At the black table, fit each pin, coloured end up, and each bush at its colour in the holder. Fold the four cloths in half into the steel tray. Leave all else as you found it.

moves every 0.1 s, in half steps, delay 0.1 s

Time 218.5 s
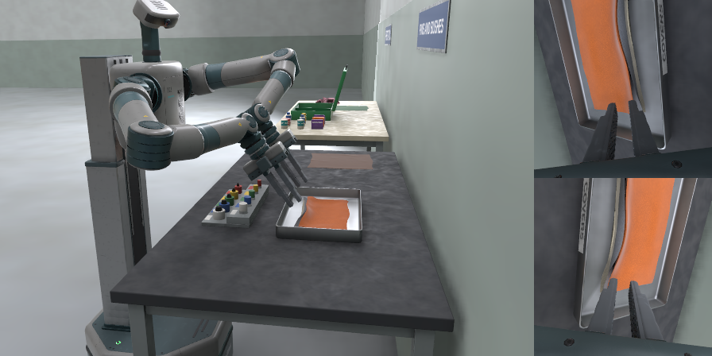C516 R521612580557582491581442486018e433553518 L530611629556582491419557513018e516518708

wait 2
B500503500
B500510500
B500521499
L501498508498500500500 B500533499
B500543500
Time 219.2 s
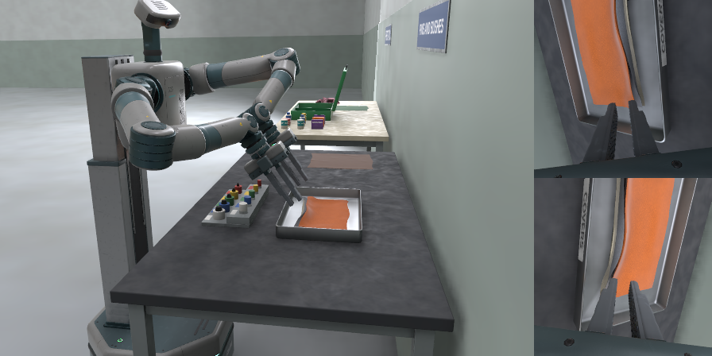C516 R522612585557582491580442486018e434553523 L530611634556582491419557514018e516518712

B500552500
B500558500
B500563499
B500566500
B500567500
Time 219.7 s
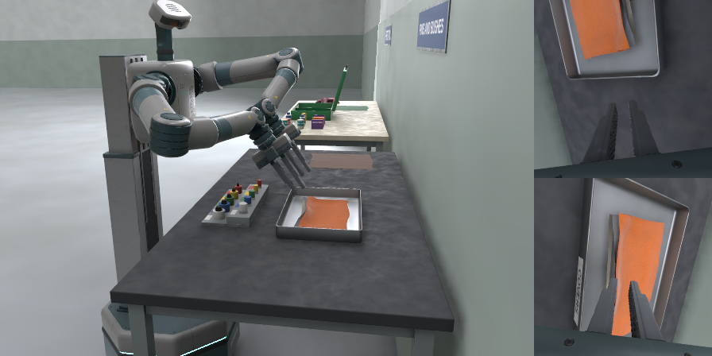C516 R527612615557582490580442486018e438553550 L536611665556582490419557513018e521518740

B500566500
B500564499
B500559499
B500552500
B500543500
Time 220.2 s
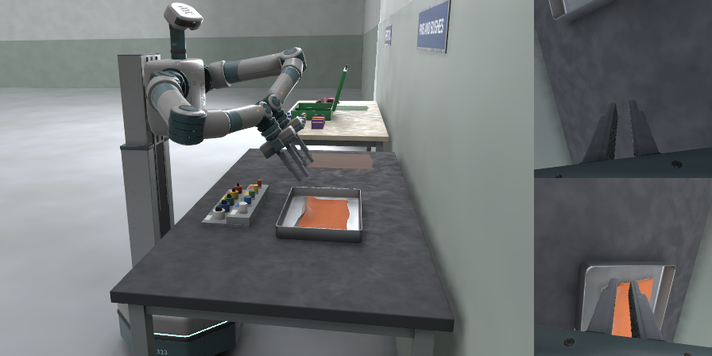C516 R532612649557582490580442486018e443553584 L541611698556582490419557513018e527518774

B500534500
R498500498500500500500 B500523500
B500512500
hold
hold
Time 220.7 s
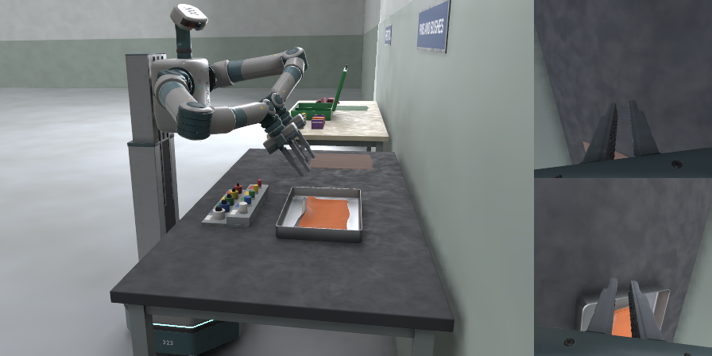C516 R535612662557582490581442486018e446553600 L543611712556582490419557513018e530518790

R498498500
hold
hold
R503496514500500502504 L503500514500500502504
R508496525500500504508 L508500523500500504508
